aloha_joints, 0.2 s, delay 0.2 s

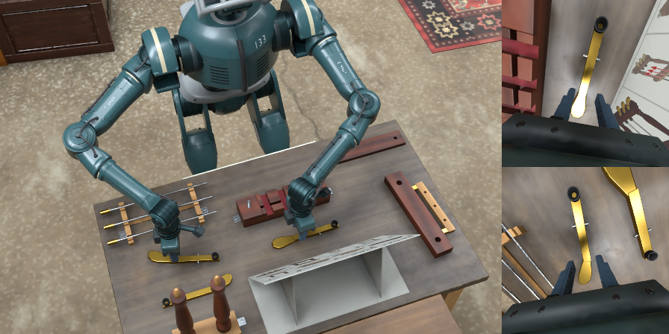R joints 76 58 -94 94 -99 75 -39, 465 -318 63, -1 1 -100, 98 -22 -1, 39. L joints 76 15 -95 72 79 -78 -29, 512 47 54, 0 0 -100, 100 3 0, 38. Torso joints 327. Base. Camera 1405 -355 1750, -56 16 -82, 31 95 -2
[1.333, 0.256, -1.660, 1.265, 1.387, -1.363, -0.503, 0.34, 1.318, 1.008, -1.642, 1.642, -1.721, 1.300, -0.689, 0.35, 0.327, 0.000, 0.000, 0.000]

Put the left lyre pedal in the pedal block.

[1.333, 0.257, -1.660, 1.268, 1.387, -1.363, -0.501, 0.34, 1.305, 1.009, -1.641, 1.625, -1.728, 1.281, -0.651, 0.35, 0.327, 0.000, 0.000, 0.000]
